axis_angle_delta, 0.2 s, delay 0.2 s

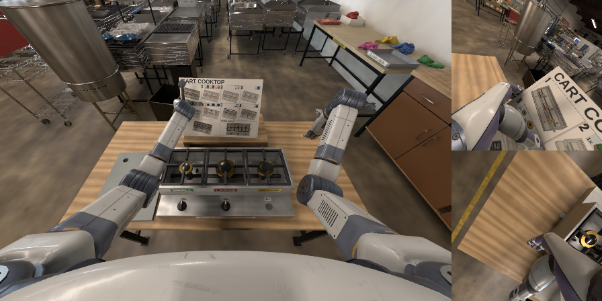R 667 -419 1042, 84 -3 -54, -54 2 -84, 96, tips 15 -12 123, 21 106 124, 4 107 125, -12 107 122, -28 104 102. L 815 191 1052, 80 -37 -47, -33 -93 17, 96, tips 15 12 123, 21 -106 124, 4 -106 125, -13 -107 121, -28 -104 102. Base. Head 0 52. Camera 125 1 1524, 62 0 -79, 0 -100 0

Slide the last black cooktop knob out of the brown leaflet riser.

right position: 0.0 0.0 0.0; thumb: 0.0 0.0 0.0; index: 0.0 0.0 0.0; middle: 0.0 0.0 0.0; ring: 0.0 0.0 0.0; little: 0.0 0.0 0.0
left position: -0.1 -2.4 0.0; thumb: 0.0 0.0 0.0; index: 0.0 0.1 0.0; middle: 0.0 0.0 0.0; ring: 0.0 0.0 0.1; little: 0.0 0.0 -0.1
base: 0.0 0.0 0.0
